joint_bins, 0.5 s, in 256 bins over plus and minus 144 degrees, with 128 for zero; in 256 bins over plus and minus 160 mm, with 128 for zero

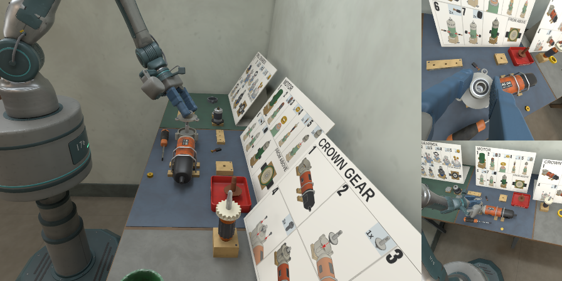R joints -19 29 131 -101 37 -39, 549 20 150, 56 -44 -71, -51 -85 13, 37. Torso joints 250. Base. Camera 586 -845 513, 6 87 -48, 100 -4 4

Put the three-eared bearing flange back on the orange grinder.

128 131 128 125 129 133 78 128 128 128 128
